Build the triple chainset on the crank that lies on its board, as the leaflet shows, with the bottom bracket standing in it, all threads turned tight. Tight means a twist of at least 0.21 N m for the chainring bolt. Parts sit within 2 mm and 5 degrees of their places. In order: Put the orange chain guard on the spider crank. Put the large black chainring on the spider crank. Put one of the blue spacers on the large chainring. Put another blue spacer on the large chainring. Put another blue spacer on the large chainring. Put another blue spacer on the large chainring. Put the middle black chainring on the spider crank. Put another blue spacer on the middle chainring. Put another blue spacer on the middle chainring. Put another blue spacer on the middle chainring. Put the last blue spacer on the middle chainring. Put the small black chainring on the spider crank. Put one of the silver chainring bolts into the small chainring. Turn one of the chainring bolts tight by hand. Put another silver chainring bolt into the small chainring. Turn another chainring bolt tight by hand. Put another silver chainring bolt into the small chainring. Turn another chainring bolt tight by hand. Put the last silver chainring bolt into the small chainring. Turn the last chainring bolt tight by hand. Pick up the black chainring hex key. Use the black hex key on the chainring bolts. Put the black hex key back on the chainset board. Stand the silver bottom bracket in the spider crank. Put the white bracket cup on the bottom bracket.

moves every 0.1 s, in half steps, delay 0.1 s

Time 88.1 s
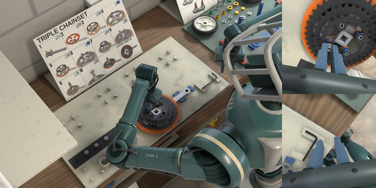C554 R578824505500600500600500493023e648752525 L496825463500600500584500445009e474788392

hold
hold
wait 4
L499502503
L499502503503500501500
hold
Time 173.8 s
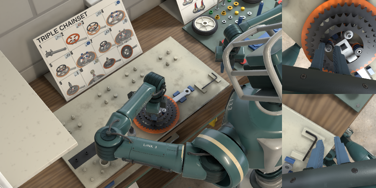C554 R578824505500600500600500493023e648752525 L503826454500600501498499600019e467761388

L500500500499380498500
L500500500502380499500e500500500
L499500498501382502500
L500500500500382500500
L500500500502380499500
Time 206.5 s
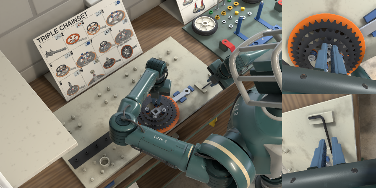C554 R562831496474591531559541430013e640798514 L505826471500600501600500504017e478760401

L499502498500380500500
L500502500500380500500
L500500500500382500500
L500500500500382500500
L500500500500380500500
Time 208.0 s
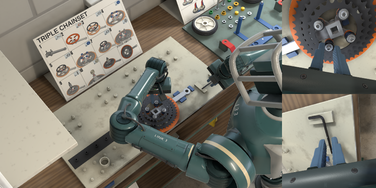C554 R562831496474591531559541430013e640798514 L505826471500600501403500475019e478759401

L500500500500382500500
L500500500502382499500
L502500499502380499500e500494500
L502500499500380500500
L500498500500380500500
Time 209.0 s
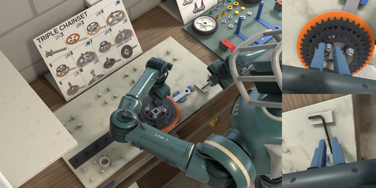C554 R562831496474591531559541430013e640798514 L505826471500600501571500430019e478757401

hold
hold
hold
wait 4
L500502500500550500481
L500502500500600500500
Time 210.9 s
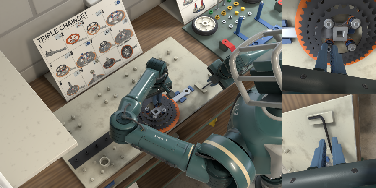C554 R562831496474591531559541430013e640798514 L505826471500600501402500479008e478758401

L499502498498620501500
L500502500498620501500
L500502500497620499500
L498502501497620499500
L500502500500620500500
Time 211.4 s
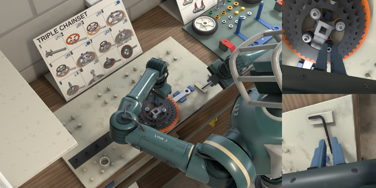C554 R562831496474591531559541430013e640798514 L505826471500600501430499572008e478759401

L500502500500618500500
L500502500498620501500
L500502500498620501500e501496502
L500502500497620499500
L500502500497620499500
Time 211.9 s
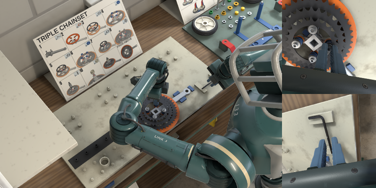C554 R562831496474591531559541430013e640798514 L505826471500600501534499594008e478760401

L500502500500620500500
L500502500500618500500
L500502500498620501500
L500502500498612501500
L500502500500570500500
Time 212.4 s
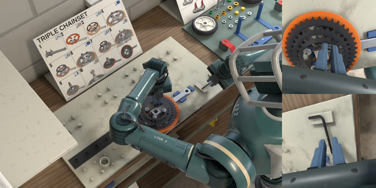C554 R562831496474591531559541430013e640798514 L505826471500600501600500510008e478760401

hold
L500502500500504500500
hold
hold
L500502500500450500511e501496502
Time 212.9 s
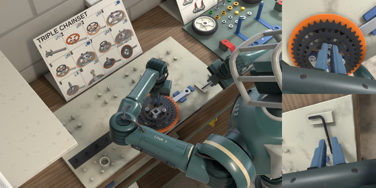C554 R562831496474591531559541430013e640798514 L505826471500600501598500479008e478760401

L500502500500400500500
L500502500500380500500
L501502502502380499500
L501500502502380499500e501494502
L500500500500380500500
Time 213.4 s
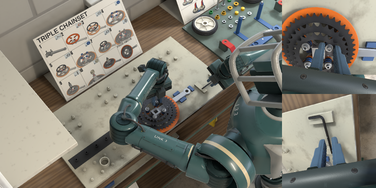C554 R562831496474591531559541430013e640798514 L505827471500600501576499565019e478760401

L498498501500380500500
L498500501502380499500
L500500500503382501500
L500500500501382502500
L500500500500380500500
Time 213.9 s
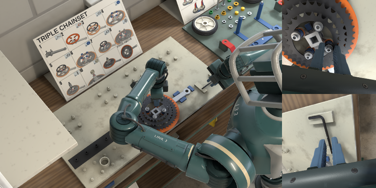C554 R562831496474591531559541430013e640798514 L505827471500600501485499599019e478760401

L500500500502380499500e500496500
L500500500502380499500
L500498500500380500500
L499500498500382500500
L500500500500382500500
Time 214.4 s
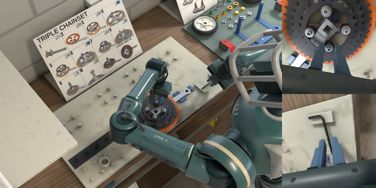C554 R562831496474591531559541430013e640798514 L505827471500600501402500519019e478759401

L500500500500380500500e502490503
L500500500501380502500
L500500500501380502500
L499500498502380499500
L500500500502382499500
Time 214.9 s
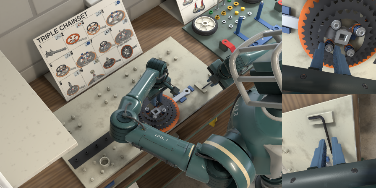C554 R562831496474591531559541430013e640798514 L505827471500600501432500427019e478758401

L500500500500382500500
L502500499500380500500
L502500499500380500500
L500500500500380500500
L500500500500390500500e501492502
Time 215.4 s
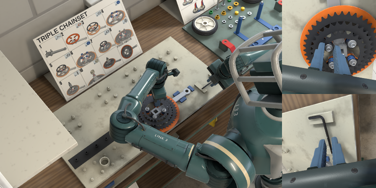C554 R562831496474591531559541430013e640798514 L505827471500600501546501411019e478758401

L500500500500430500500
hold
hold
hold
L500500500500550500481
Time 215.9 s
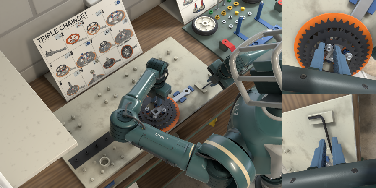C554 R562831496474591531559541430013e640798514 L505827471500600501579500438019e478757402

L500500500500600500500
L500500500500618500500
L500500500500618500500
L499502498498620501500
L499502498498620501500
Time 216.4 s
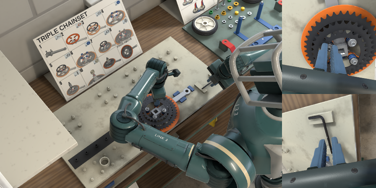C554 R562831496474591531559541430013e640798514 L505826471500600501499501400008e478758401

L499502498498620501500
L497502499500620500500
L497502499497620499500e501498502
L498502501498620501500
L498502501498620501500
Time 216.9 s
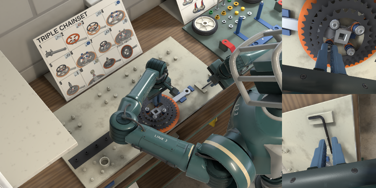C554 R562831496474591531559541430013e640798514 L505827471500600501409501458008e478759401

L498502501500618500500
L498502501500618500500
L498502501500620500500
L498502501500620500500
L498502501498620501500
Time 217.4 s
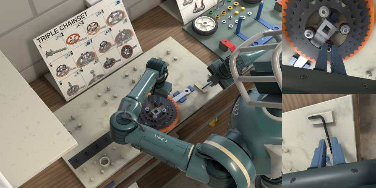C554 R562831496474591531559541430013e640798514 L505827471500600501423499564008e478760401

L498502501498620501500e501496502
L498502501500620500500
L498502501500618500500
L498502501498618501500
L500502500498620501500
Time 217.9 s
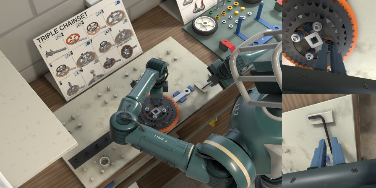C554 R562831496474591531559541430013e640798514 L505827471500600501513499599008e478760401

L500502500498620501500
L500502500499620498500
L500502500497620499500
L500502500498620501500
L500502500500612500500e501496502
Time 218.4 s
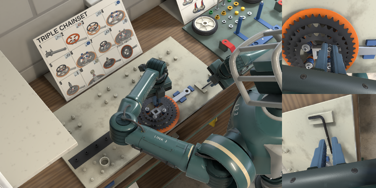C554 R562831496474591531559541430013e640798514 L505827471500600501598500521008e478761401

L500502500500570500500
hold
L500500500500504500500
hold
hold
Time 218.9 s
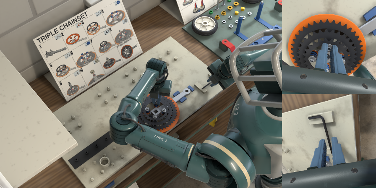C554 R562831496474591531559541430013e640798514 L505827471500600501598500478008e478760401

L500500500500450500511
L500500500500400500500
L501500502500382500500
L501500502500380500500
L500500500501380502500
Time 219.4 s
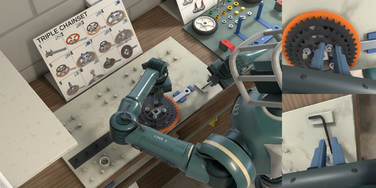C554 R562831496474591531559541430013e640798514 L505827471500600501589500546019e478760401

L500500500503380501500e500494500
L500500500502380499500
L498500501502380499500
L498502501500380500500
L500500500500382500500
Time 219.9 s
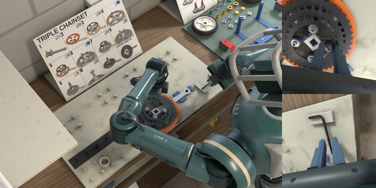C554 R562831496474591531559541430013e640797514 L505827471500600501497499600019e478760401

L502500499502382499500e502494499
L499500498503380501500
L497498499501380502500
L500500500500380500500
L500502500500380500500
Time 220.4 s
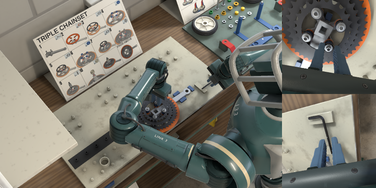C554 R562831496474591531559541430013e640798514 L505827471500600501414499550019e478759401

L500500500500380500500
L500500500502380499500e500494500
L500500500503382501500
L500500500501380502500
L500500500500388500500
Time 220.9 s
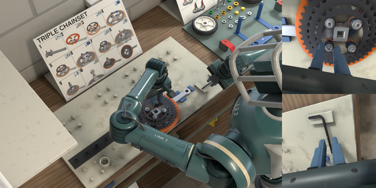C554 R562831496474591531559541430013e640798514 L505827471500600501424501435019e478758401

L500500500500430500500
hold
hold
L500500500500500500500
hold
L500500500500508500481
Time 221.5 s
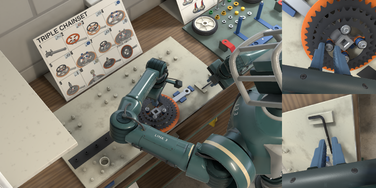C554 R562831496474591531559541430013e640798514 L505827471500600501457501410019e478759401

R498506504 L500500500500550500500
R496514508 L500500500499594498500
R496516508 L500500500499616498500
R496512505 L499500498500620500500
R497512502 L499500498500620500500e500496500
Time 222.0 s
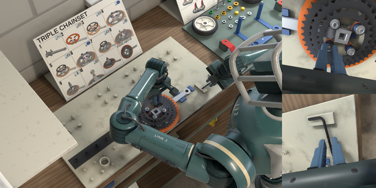C554 R561834497474591531559541430013e641798514 L505827471500600501409501458008e478760401

R497512502 L499500498498620501500
L497500499498620501500
L497500499498620501500
L497500499500618500500
L497500499500618500500
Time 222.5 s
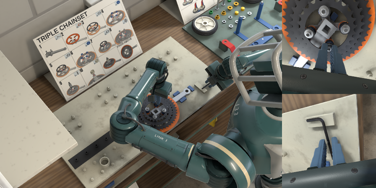C554 R561835498474591531559541430013e641799513 L505827471500600501416500555008e478759401

L497500499498620501500
L497500499498620501500
L498500501498620501500
L497500502500618500500e502492503
L497500502500618500500
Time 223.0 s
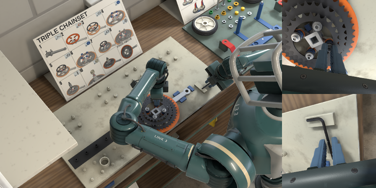C554 R561835498474591531559541430013e641799513 L505827471500600501513499599008e478760401

L498500501501620502500
R498500501 L498500501500622500500
L500500500500622500500
L500500500498620501500
L500500500498612501500
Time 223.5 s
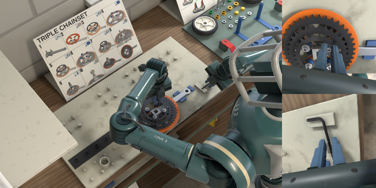C554 R561835498474591531559541430013e641799514 L505827471500600501595499532009e478760401

L500500500500570500500
L500500500500526500500
hold
hold
R500500500500500500487 L500500500500500500522
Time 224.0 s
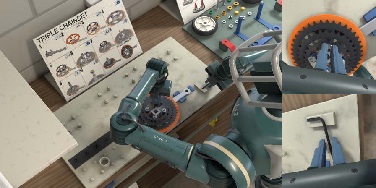C554 R561835498474591531559541430013e641799514 L505827471500600501598500479008e478760401

hold
hold
hold
hold
hold
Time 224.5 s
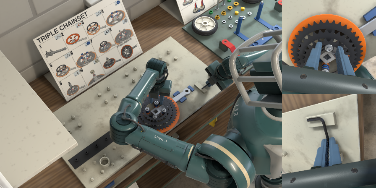C554 R561835498474591531559541430004e641799514 L505827471500600501598500479030e478760401

R500498500 L500498500
R500488500 L500488500
R499476498498500501500 L498476497500498500500
R486462490488506504500 L487464477500484500500
R467456481476514507500 L473456453500468500500
